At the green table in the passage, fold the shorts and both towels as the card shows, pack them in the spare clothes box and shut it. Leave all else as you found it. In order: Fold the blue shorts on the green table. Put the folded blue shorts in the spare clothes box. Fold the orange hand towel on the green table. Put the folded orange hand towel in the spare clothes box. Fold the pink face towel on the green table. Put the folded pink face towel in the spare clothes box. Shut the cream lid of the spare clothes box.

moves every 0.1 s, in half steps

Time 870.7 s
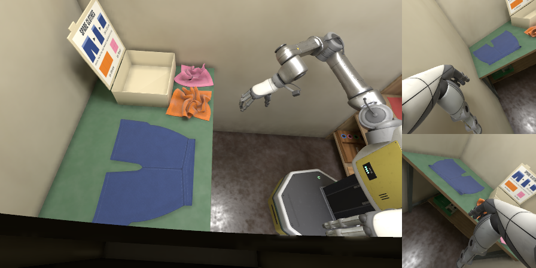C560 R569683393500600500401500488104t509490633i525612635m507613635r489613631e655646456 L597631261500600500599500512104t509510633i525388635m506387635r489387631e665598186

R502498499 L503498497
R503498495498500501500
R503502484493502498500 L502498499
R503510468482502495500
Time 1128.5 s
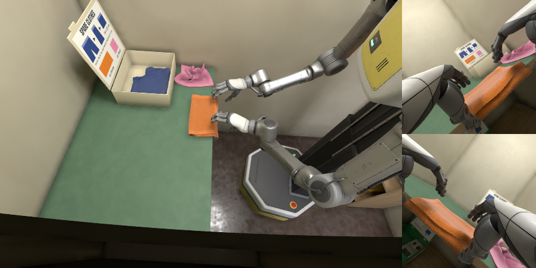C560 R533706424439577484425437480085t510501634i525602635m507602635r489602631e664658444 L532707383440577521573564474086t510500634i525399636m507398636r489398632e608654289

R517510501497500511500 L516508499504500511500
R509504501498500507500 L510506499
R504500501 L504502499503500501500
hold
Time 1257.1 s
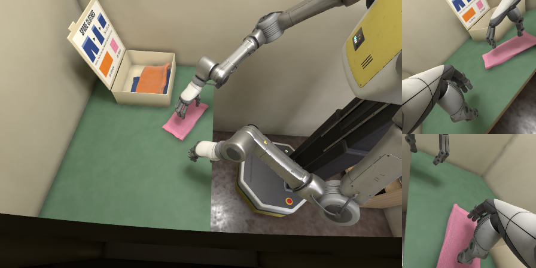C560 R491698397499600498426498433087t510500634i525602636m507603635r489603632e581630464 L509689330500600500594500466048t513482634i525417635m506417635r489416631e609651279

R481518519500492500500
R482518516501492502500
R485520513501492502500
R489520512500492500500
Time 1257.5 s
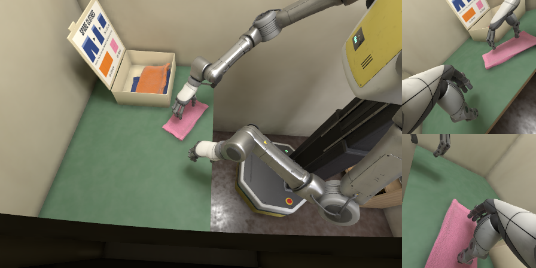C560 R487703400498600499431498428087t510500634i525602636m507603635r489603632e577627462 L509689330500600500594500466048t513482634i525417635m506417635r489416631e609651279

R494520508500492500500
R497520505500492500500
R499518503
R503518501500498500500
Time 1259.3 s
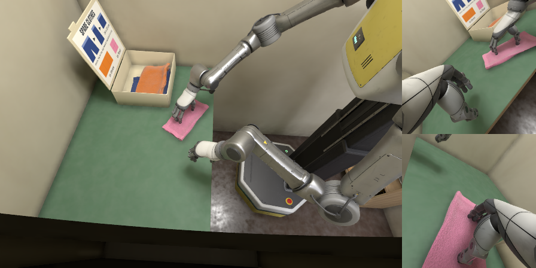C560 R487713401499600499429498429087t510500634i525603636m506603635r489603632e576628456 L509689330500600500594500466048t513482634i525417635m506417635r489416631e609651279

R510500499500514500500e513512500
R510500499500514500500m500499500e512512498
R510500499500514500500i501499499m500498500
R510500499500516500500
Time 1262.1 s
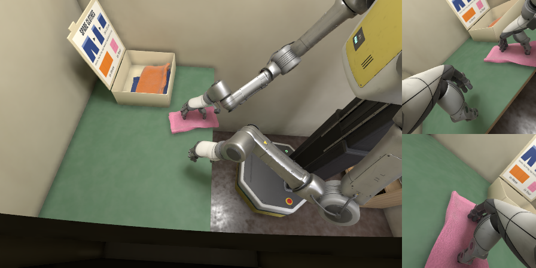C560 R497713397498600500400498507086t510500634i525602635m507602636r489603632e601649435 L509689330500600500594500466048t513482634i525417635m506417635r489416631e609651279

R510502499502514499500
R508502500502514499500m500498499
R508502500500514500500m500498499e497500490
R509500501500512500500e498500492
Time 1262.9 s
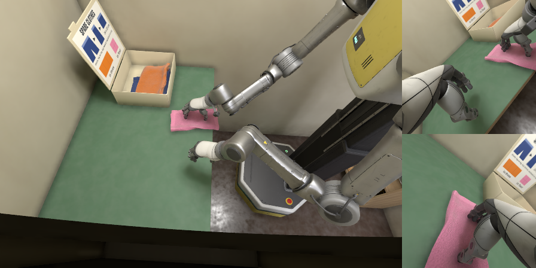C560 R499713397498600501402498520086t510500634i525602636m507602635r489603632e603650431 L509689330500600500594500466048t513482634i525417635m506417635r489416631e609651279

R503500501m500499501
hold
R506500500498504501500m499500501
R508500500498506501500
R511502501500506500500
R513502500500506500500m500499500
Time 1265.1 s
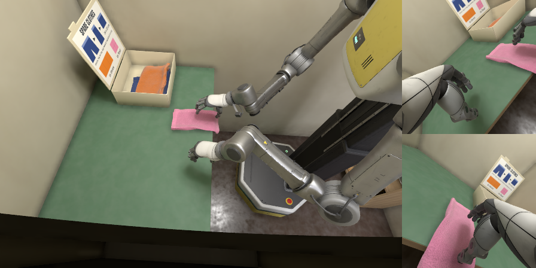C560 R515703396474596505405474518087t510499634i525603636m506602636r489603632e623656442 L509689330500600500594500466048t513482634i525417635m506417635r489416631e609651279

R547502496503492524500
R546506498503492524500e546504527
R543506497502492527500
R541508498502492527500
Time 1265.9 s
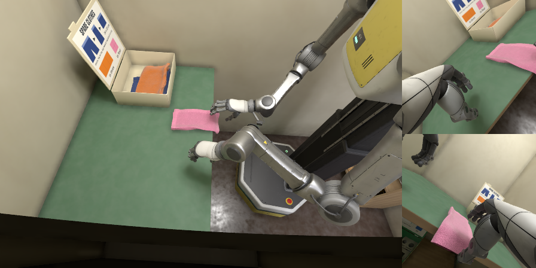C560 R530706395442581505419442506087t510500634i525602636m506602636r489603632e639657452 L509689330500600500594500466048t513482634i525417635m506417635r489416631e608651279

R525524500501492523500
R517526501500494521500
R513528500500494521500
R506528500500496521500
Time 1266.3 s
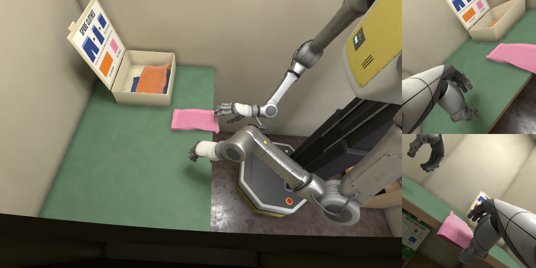C560 R534711394428570503430428502087t510500634i525602636m506602636r489603632e635656454 L509689330500600500594500466048t513482634i525417635m506417635r489416631e608651279

R503528501500496519500
R496526501500498519500
R496526501501498516500
R498514501500498508500
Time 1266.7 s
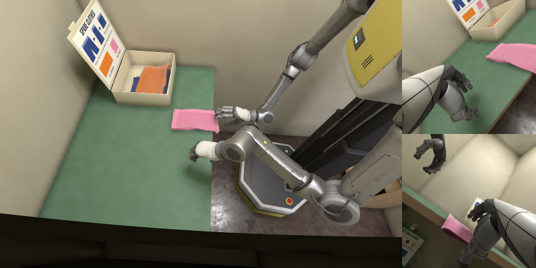C560 R533717394417556501444417500087t510500634i525602636m506602636r489603632e628656449 L509689330500600500594500466048t513482634i525417635m506417635r489416631e608651279

hold
R502498499
hold
hold
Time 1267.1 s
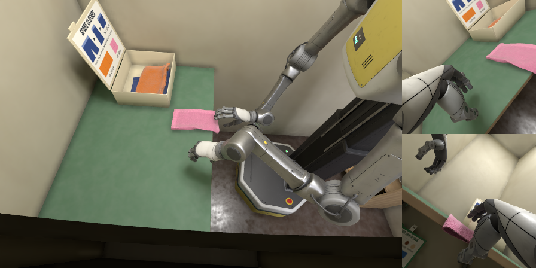C560 R533718394417556500444417500087t510500634i525602636m506602636r489603632e628656449 L509689330500600500594500466048t513482634i525417635m506417635r489416631e608651279

hold
hold
R500500500
hold
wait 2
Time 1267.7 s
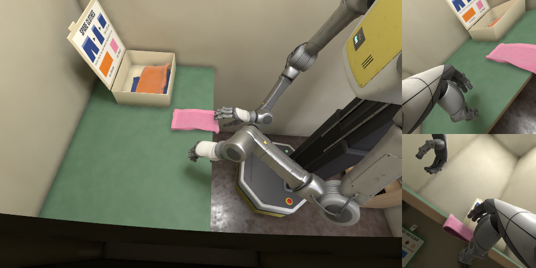C560 R533718394417556500444417500087t510500634i525602636m506602636r489603632e627656449 L509689330500600500594500466048t513482634i525417635m506417635r489416631e608651279

R490498501
R479500500
R471500501
R467502502
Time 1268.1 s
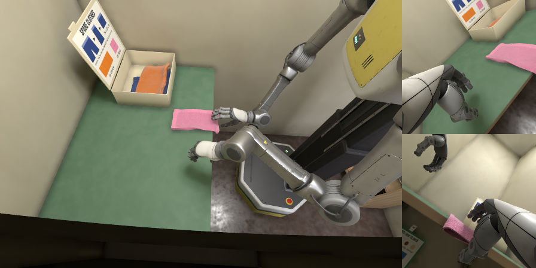C560 R529718394417556500444417500087t510500634i525602636m506602636r489603632e624656447 L509689330500600500594500466048t513482634i525417635m506417635r489416631e608651279

R466500500
R468500499
R471500501
R475500501
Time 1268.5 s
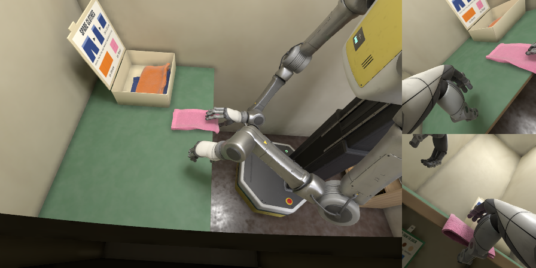C560 R522718394417556500444417500087t510500634i525602636m506602636r489603632e618655444 L509689330500600500594500466048t513482634i525417635m506417635r489416631e608651279

R485500500
R496498501
hold
hold
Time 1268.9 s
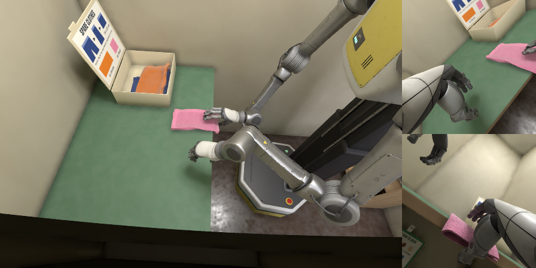C560 R519719394417556500444417500087t510500634i525602636m506602636r489603632e617655443 L509689330500600500594500466048t513482634i525417635m506417635r489416631e608651279

R504496501i500499500m500499500r500499500
R507494502t501504500i500496500m500495500r500496500
R509494501
R509496501i500496500m500495500r500495500
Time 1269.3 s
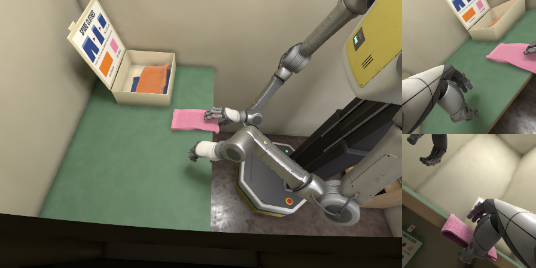C560 R520718394417556500444417500080t511503634i525599636m506599636r489600631e618655444 L509689330500600500594500466048t513482634i525417635m506417635r489416631e608651279

R507496502t501504500i500496500m500495500r500495500
R507494502i500496500m500495500r500495500
R509494501t501504500i500496500m500495500r500495500
R509496501t501504500i500496500m500495500r500495500
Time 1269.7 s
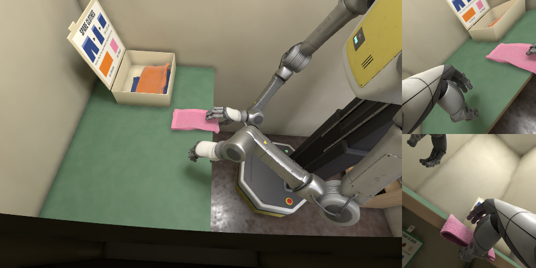C560 R522717394417556500444417500071t511506634i525595636m506593636r489594631e619655445 L509689330500600500594500466048t513482634i525417635m506417635r489416631e608651279

R509496501t501504500i500496500m500495500r500495500
R511496501t501504500i500495500m500495500r500495500
R511496501t501504500i500496500m500495500r500495500
R511494501t501504500i500495500m500495500r500495500
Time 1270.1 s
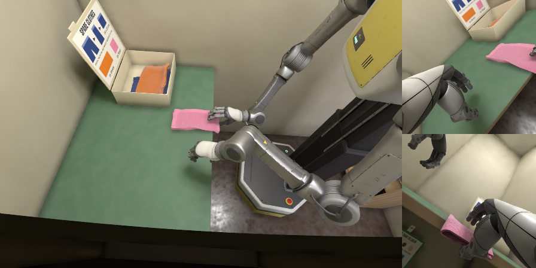C560 R523717394417556500444417500061t512511634i525589636m506587636r489588631e621655446 L509689330500600500594500466048t513482634i525417635m506417635r489416631e608651279

R511494501t501504500i500495500m500495500r500495500
R509496501t501504500i500495500m500494500r500495500
R509496501t501504500i500495500m500495500r500495500
Rt501504500i500495500m500494500r500495500
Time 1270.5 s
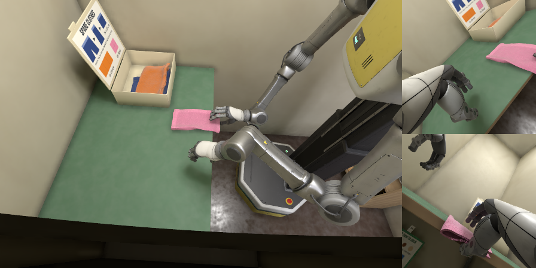C560 R525716394417556500444417500050t513516634i525583636m506580636r489582632e622655448 L509689330500600500594500466048t513482634i525417635m506417635r489416631e608651279

R506496500t501504500i500495500m500494500r500495500
R506494500t501504500i500495500m500494500r500495500
Rt501504500i500495500m500494500r500495500
R505496503t501504500i500494500m500494500r500495500
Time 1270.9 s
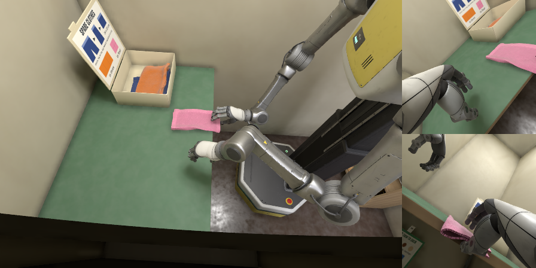C560 R526715394417556500444417500038t514520634i525577636m506573636r489576631e623655448 L509689330500600500594500466048t513482634i525417635m506417635r489416631e608651279

R505496503t501504500i500494500m500494500r500495500
R504496501t501504501i500494500m500494500r500495500
R504496501t501504501i500494500m500494500r500495500
R504498501t501505500i500494500m500494500r500495500
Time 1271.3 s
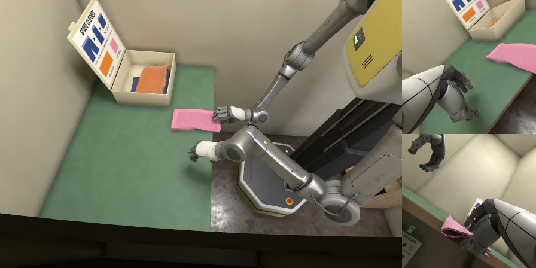C560 R527715395417556500444417500026t514525635i525570636m506565636r489570632e624655449 L509689330500600500594500466048t513482634i525417635m506417635r489416631e608651279

R504500501t501507500i500494500m500494500r500494500
Rt501507500i500494500m500494500r500494500
Rt501506500i500494500m500494500r500494500
Rt501506500i500494500m500494500r500494500
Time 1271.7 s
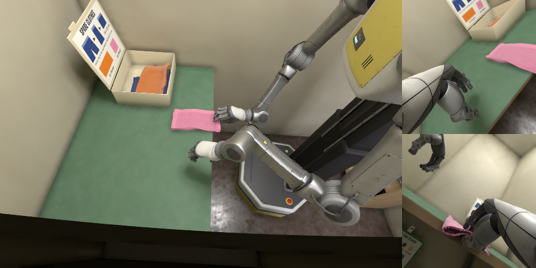C560 R527715395417556500444417500012t516533635i525563636m506558636r489562632e624656449 L509689330500600500594500466048t513482634i525417635m506417635r489416631e608651279

R501500502t501506500i500494500m500494499r500494500
Rt501506500i500494500m500493499r500494500
R501500502t501507499i500493499r500494500
R501502502t501508499i500493498m500497498r500494500
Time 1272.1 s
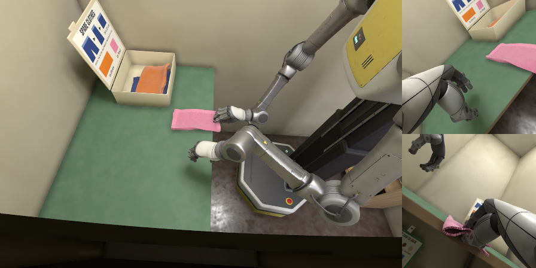C560 R527715395417556500444417500005t516535635i525556636m506556637r489555632e624655449 L509689330500600500594500466048t513482634i525417635m506417635r489416631e608651279

Rt501510497i499494498m500495497
R501500502t503523492i497489495m499491495
Rt504533486i495483492m499487493
Rt505536484i495481491m499485493r500499499
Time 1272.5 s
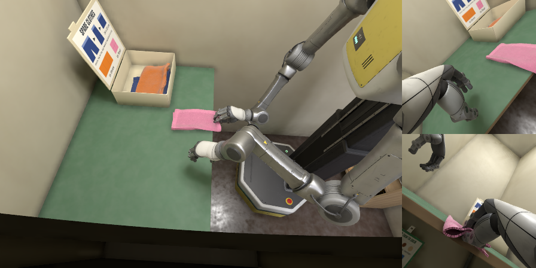C560 R527715395417556500444417500001t516538635i526554636m507556637r489552632e623655449 L509689330500600500594500466048t513482634i525417635m506417635r489416631e608651279

Rt504535484m499486493
Rt504534484
Rt504535484
Rt504534485
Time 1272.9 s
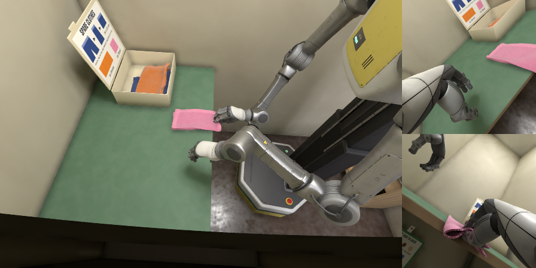C560 R527715395417556500444417500000t517539634i525555636m504554637r489551631e623655449 L509689330500600500594500466048t513482634i525417635m506417635r489416631e608651279

Rt504534485i496480491
Rt504534485
R499494503499500496500t504534484m502487493
R496482501499500490500t504534484
R494470502500502485500t504534484
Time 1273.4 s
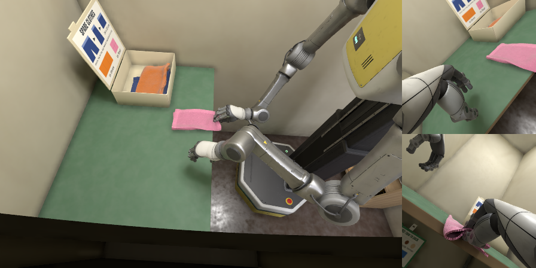C560 R526713395420560500440420500000t517539635i524555636m508554637r489551631e625655451 L509689330500600500594500466048t513482634i525417635m506417635r489416631e608651279

R492464502499502484500t504535484i496479490
R492464500499500484500t504535484
R490466501499500484500t504535484
R487468500500500481500t504535484i495480491
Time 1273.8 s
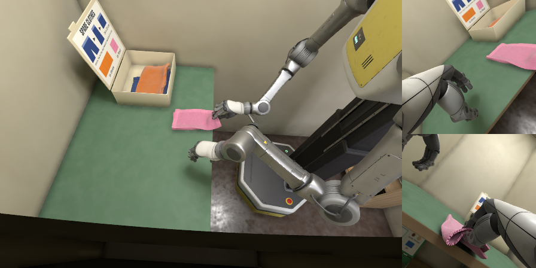C560 R524707395429571501429429501000t517539635i525554636m508554637r489551631e629655455 L509689330500600500594500466048t513482634i525417635m506417635r489416631e608651279

R484468501500500479500t504535484
R480466502500500479500t504535484
R476468503500500479500t504535484
R471470503500500479500t504535484
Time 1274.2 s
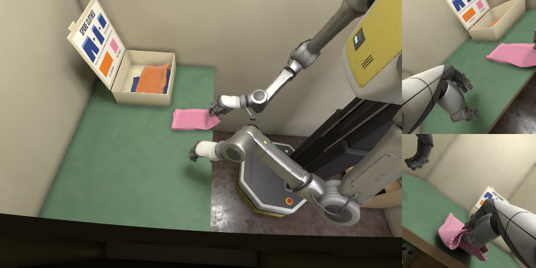C560 R519700395442582500418442501000t516538635i525554636m508554637r489551631e632656453 L509689330500600500594500466048t513482634i525417635m506417635r489416631e608651279

R468472504499500477500t504536484
R467474502501500477500t504536484
R465480502501500477500t504536484e451492497
R461484502500502475500t505536484e437486499
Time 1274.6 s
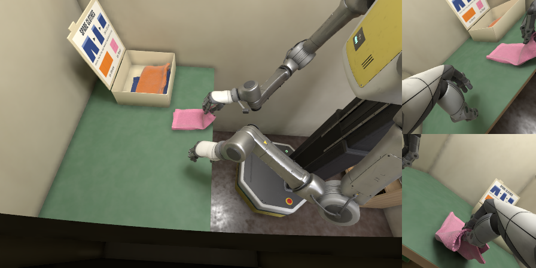C560 R512696396458591500409458500000t516538635i525554636m508554637r489551631e626655451 L509689330500600500594500466048t513482634i525417635m506417635r489416631e608651279

R455486504500502475500t505536484
R451486503500502475500t505536484
R449488503500502475500t505536484
R448492502499502477500t505536484i495481491
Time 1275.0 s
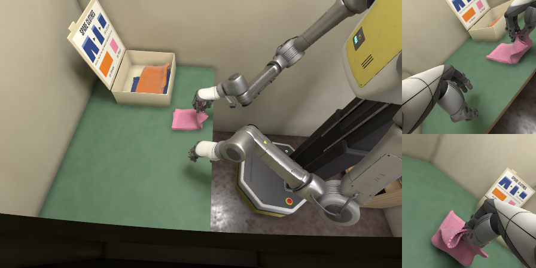C560 R501695396476597500403476502000t516538635i525553635m508554637r489551631e610651449 L509689330500600500594500466048t513482634i525417635m506417635r489416631e609651279

R451494503500502479500t505536484
R455498504500500481500t505536484
R457506503499500484500t505536484
R459516502499500484500t505536484e441470485
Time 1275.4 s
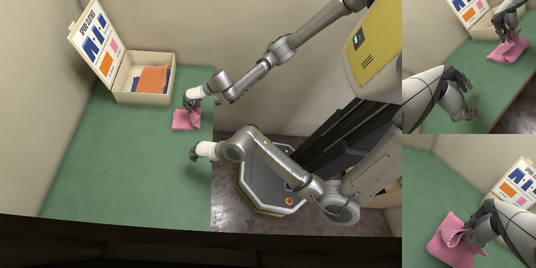C560 R491696396490599500401490502000t516538635i526553635m508554637r489551631e597646446 L509689330500600500594500466048t513482634i525417635m506417635r489416631e609651279

R461520504500500485500t505536484
R465522502500500485500t505536483
R470522503500500485500t505536483
R474520504500500485500t505536483
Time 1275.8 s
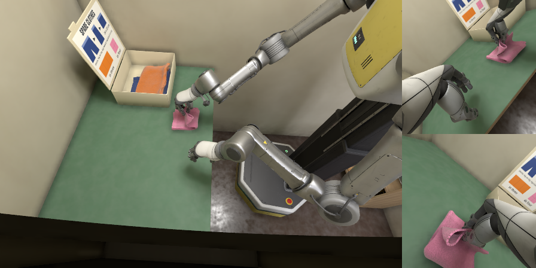C560 R484702397502600500400502502000t516538635i526553635m508554637r489551631e586640441 L509689330500600500594500466048t513482634i525417635m506417635r489416631e609651279

R478522503500500485500t505537484
R484518503499500490500t505537484
R492506502t505536483
R501498502500500500500t505537483
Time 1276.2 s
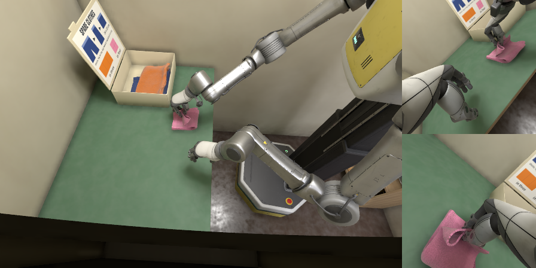C560 R481705397508600500400508502000t516538635i526553635m508554637r489551631e580635436 L509689330500600500594500466048t513482634i525417635m506417635r489416631e609651279

R504496501500500500500t505537483
Rt505537483
Rt505537483
R498500501499500498500t505537483
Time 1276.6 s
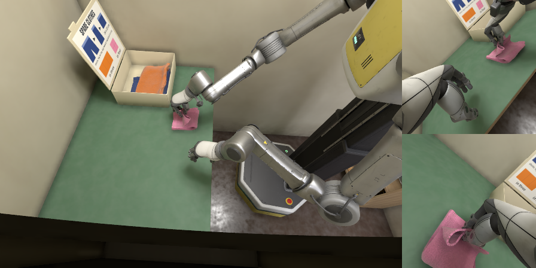C560 R481705397509600500400509502000t516538635i526553635m508554637r489551631e580635436 L509689330500600500594500466048t513482634i525417635m506417635r489416631e609651279

R492502502500500492500t505537483
R488502502500500487500t505537483
R485504500502500485500t505537483
R485504500501500483500t505537483
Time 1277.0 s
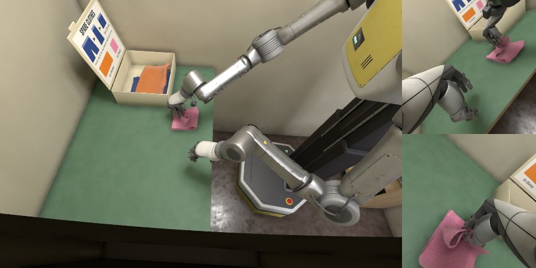C560 R478707397519598500402519502000t516538635i526553635m508554637r489551631e574630431 L509689330500600500594500466048t513482634i525417635m506417635r489416631e609651279

R487502500499500484500t505537483
R490500503498500488500t505537483e463454463
Rt505537483e478472482
Rt505537483
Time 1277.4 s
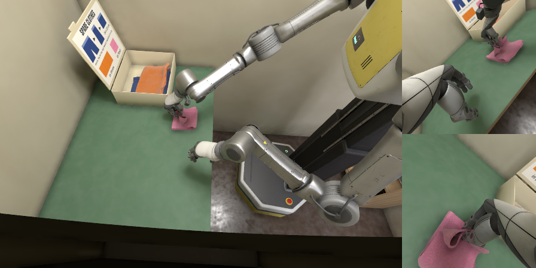C560 R476707397526597499403526502000t516538635i526553635m508554637r489551631e567622425 L509689330500600500594500466048t513482634i525417635m506417635r489416631e609651279

R505496503t505537483
Rt505537483
Rt505537483
Rt505537483
R507496502t505537483
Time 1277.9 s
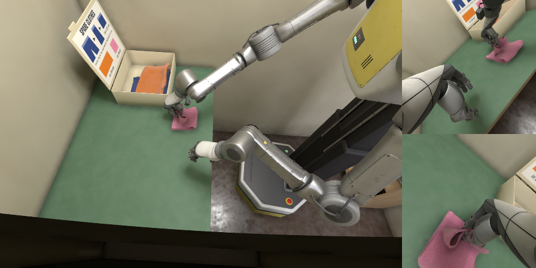C560 R476707397526597499403526502000t516538635i526553635m508554637r489551631e567622425 L509689330500600500594500466048t513482634i525417635m506417635r489416631e609651279

Rt505537483
Rt505537483
Rt505537483
Rt505537483
Rt505536483
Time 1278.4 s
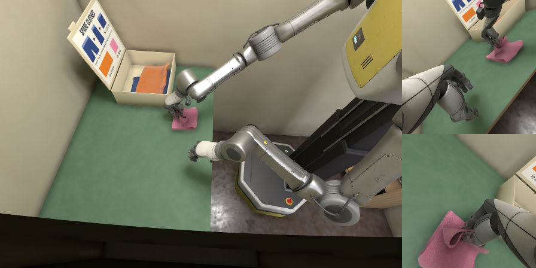C560 R476707397526597499403526502000t516538635i526553635m508554637r489551631e567623425 L509689330500600500594500466048t513482634i525417635m506417635r489416631e609651279

R504496501501502502500t503528488i496489495m498493495r500505501
R504496501501506504500t500507496i500507500m499510499r500511501
R503498503501508504500t498487499i499522500m499520499r500522501
R501498504499510504500t497482500i499522501r500525501
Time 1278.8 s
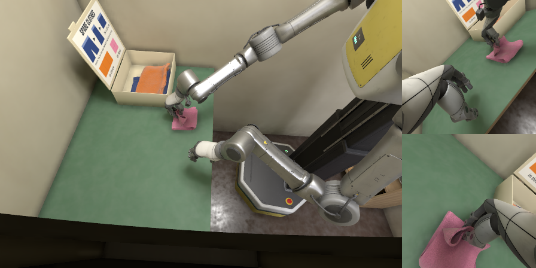C560 R476707397524597499403524506006t517539633i526560636m508563636r489562632e568624426 L509689330500600500594500466048t513482634i525417635m506417635r489416631e609651279

R501496502500510506500t497480501i499519499m498515499r500517499
R499498503500510506500t499491500i499510499m499508499
R499498503501508504500t500499500i499503499m499505500e492492496
R496498501501508504500
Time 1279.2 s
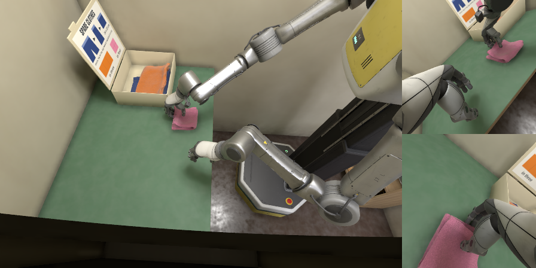C560 R475707397520598497403521512041t514521634i525579635m506578635r489579631e569624426 L509689330500600500594500466048t513482634i525417635m506417635r489416631e609651279

R497498503499510504500
R497498503499510504500e494492494
R497498503501506504500
R495498504
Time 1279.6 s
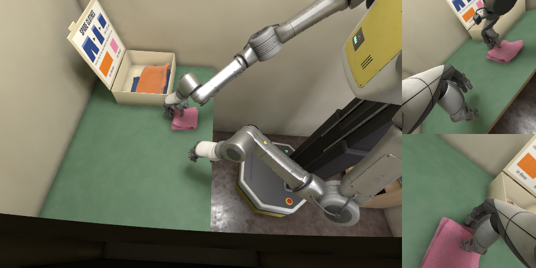C560 R473707397517598497403517519040t514523634i524579635m506579635r489579631e568623425 L509689330500600500594500466048t513482634i525417635m506417635r489416631e609651279

R496498501e487482485
R498498501e486482490
hold
hold
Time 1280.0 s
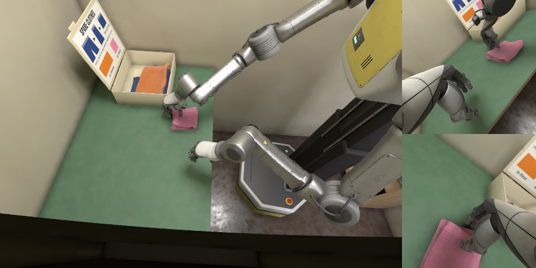C560 R472708397517599497403517519040t514523634i524579635m506579635r489579631e566621424 L509689330500600500594500466048t513482634i525417635m506417635r489416631e609651279

R505496503
hold
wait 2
R508488500499496504500
R515478500501492510500
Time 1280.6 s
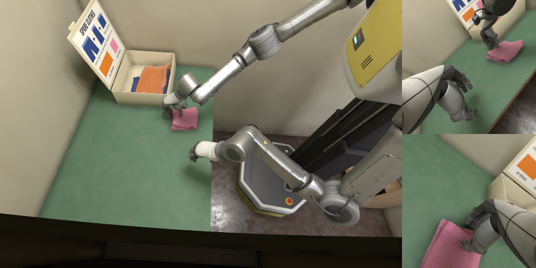C560 R472707397516599497403516518040t514523634i524579635m506579635r489579631e567622427 L509689330500600500594500466048t513482634i525417635m506417635r489416631e609651279

R522480504502492512500
R526486502502490512500
R529490499502490514500
R531494499500490515500
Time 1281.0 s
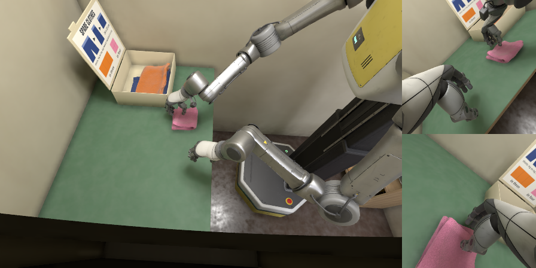C560 R477704397506600500401506512040t514523634i524579635m506579635r489579631e573629439 L509689330500600500594500466048t513482634i525417635m506417635r489416631e609651279

R531498499500490513500
R529498499499492511500
R519498500
R509498501501498502500
